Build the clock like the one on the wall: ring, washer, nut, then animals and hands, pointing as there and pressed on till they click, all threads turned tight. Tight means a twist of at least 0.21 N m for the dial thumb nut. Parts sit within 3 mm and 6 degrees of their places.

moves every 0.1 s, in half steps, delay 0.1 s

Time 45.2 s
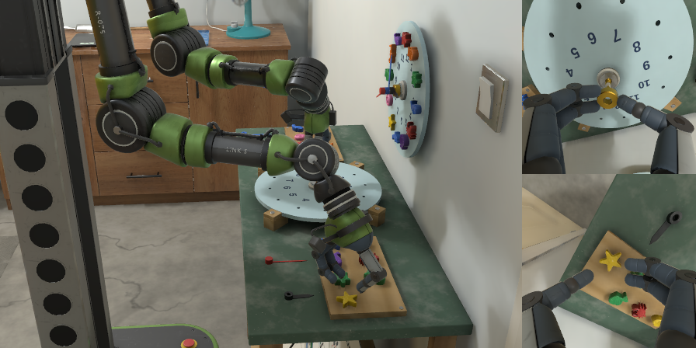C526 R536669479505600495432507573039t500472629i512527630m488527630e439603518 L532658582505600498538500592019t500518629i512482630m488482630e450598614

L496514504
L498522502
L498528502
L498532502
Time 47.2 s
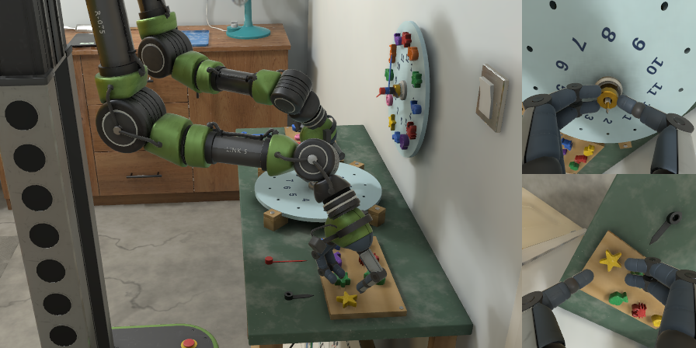C526 R536669479505600495432507573039t500472629i512527630m488527630e439603518 L532667582502600495590500545019t500518629i512482630m488481630e441601620

hold
hold
hold
hold
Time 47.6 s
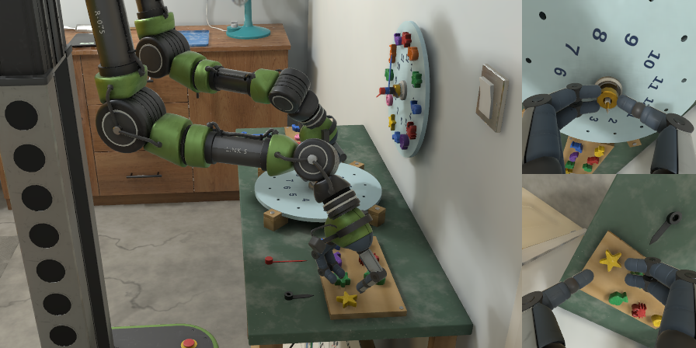C526 R536669479505600495432507573039t500472629i512527630m488527630e439603518 L532667582502600496594500535019t500518629i512482630m488481630e439602621

Lt500497499i500503498m500504498
Lt500501500i500501500m500501500
Lt500501499i500499500m500499500
Lt500502499i500497500m500497500
Lt500503500i500496500m500496500
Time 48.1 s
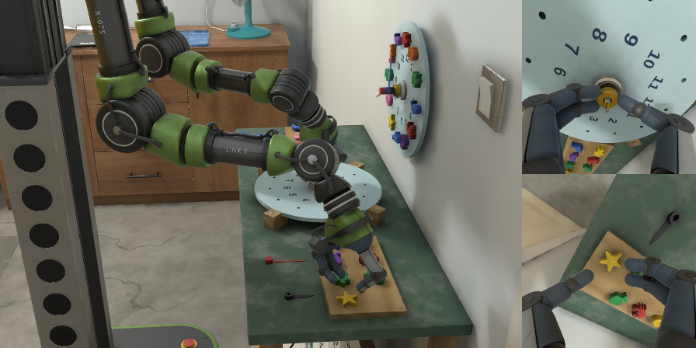C526 R536669479505600495432507573039t500472629i512527630m488527630e439603518 L532667582502600495594500535022t500520630i512482630m488481631e440602621

Lt500508500i500492500m500492499
L498498502t500508501i500493501m500491500
Lt500506500m500495500
hold
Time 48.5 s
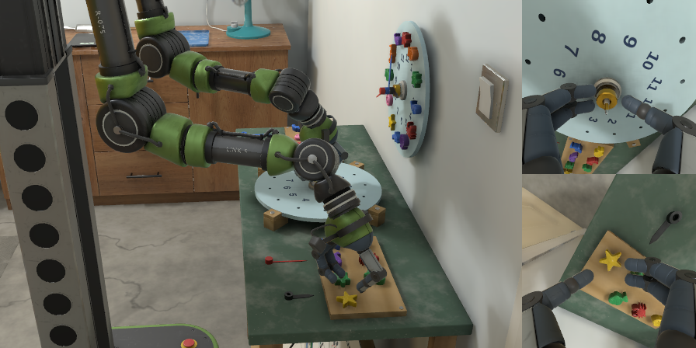C526 R537669479505600495432507573039t500472629i512527630m488527630e439603518 L532667582502600496594499535035t500526629i512475630m488473630e439602622

hold
Li500499500m500501500
hold
L498500502500492500500
L498500500500476502500
L498500500500462502500
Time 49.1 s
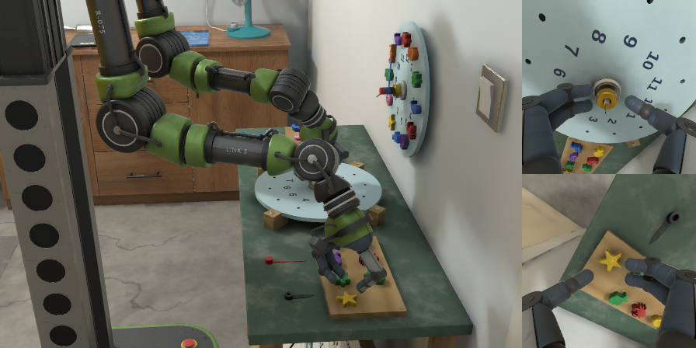C526 R536669479505600495432507573039t500472629i512527630m488527630e439603518 L532667582502600495593499536040t500529629i512472630m488472630e439602621

L498500500502456500500
L496502500502454500500
L498502500502454500500
L498502500502454502500
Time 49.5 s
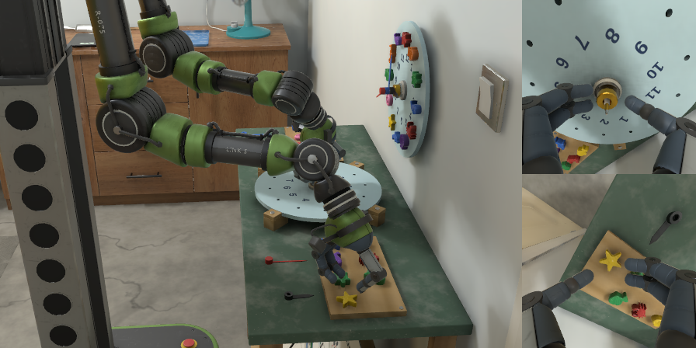C526 R537669479505600495432507573039t500472629i512527630m488527630e439603518 L532667582503600497580500560040t500529629i512472630m488472630e443601618

L498500500502454502500
L498500500502454502500
L498502502502452502500
L498502502502452502500
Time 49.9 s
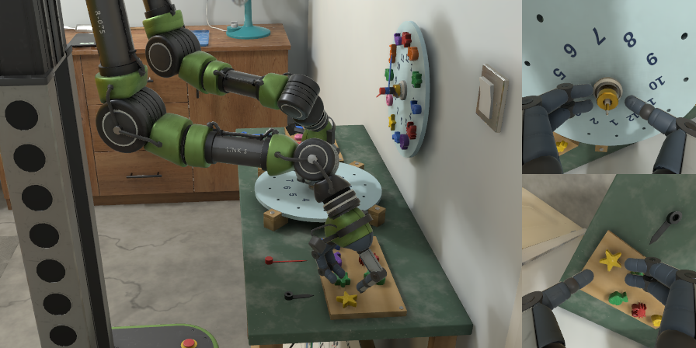C526 R537669479505600495432507573039t500472629i512527630m488527630e439603518 L532668582502600498563500577040t500529629i512472630m488472630e447599616

L498500502500454502500
L498500500500454502500
L498500500500454502500
L498502500502454502500
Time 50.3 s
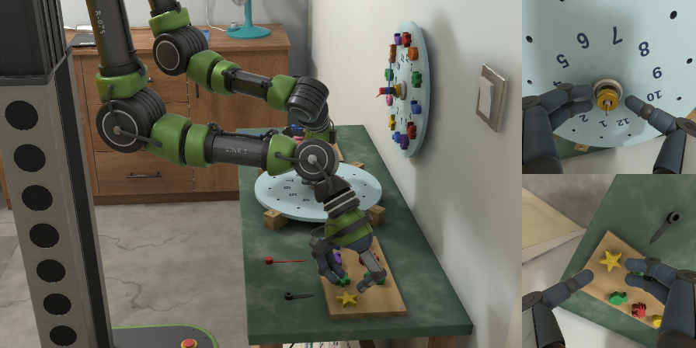C526 R537669479505600495432507573039t500472629i512527630m488527630e439603518 L531668582502600499539500592040t500529629i512472630m488472630e452597612

L498502502502454502500
L498502502500454502500
L500500500500454502500
L486500495500462502500
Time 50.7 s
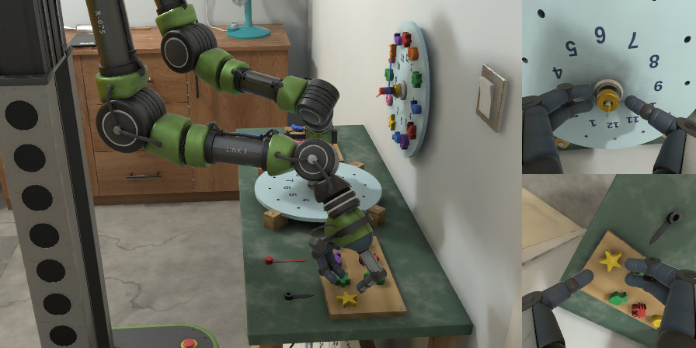C526 R537669479505600495432507573039t500472629i512527630m488527630e439603518 L531669582501600500509500600040t500529629i512472630m488472630e458594609

L463498484500476502500
L452500467
L461500447
L485498447
